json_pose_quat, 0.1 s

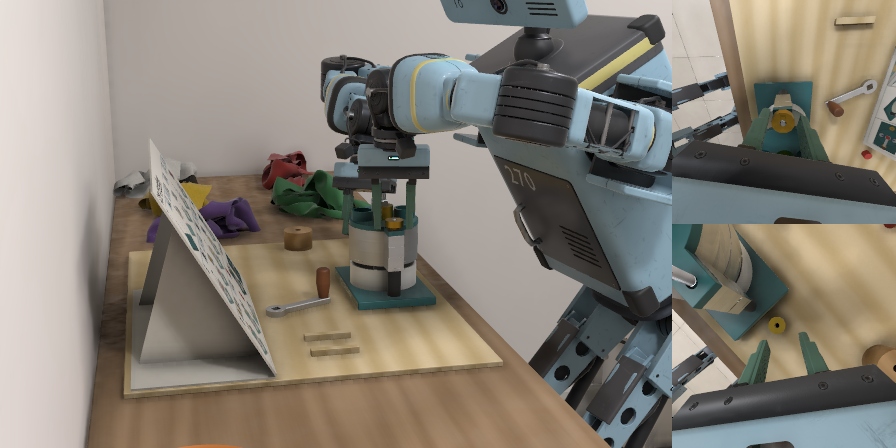R 397 -138 75, 21 27 -94, 78 -63 0, 41. L 429 95 150, 0 0 -100, 91 -40 0, 39. Base. Camera 1023 1486 536, -33 -91 -25, -94 34 -1
{"right": {"position": [0.397, -0.138, 0.075], "rotation": [0.077, -0.888, -0.425, -0.156], "gripper": 0.041}, "left": {"position": [0.429, 0.095, 0.150], "rotation": [0.001, -0.838, -0.545, -0.001], "gripper": 0.039}, "base": [0.000, 0.000, 0.000]}

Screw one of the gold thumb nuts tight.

{"right": {"position": [0.396, -0.138, 0.074], "rotation": [0.078, -0.889, -0.425, -0.156]}, "left": {"position": [0.429, 0.095, 0.149], "rotation": [0.002, -0.681, -0.732, -0.001]}}
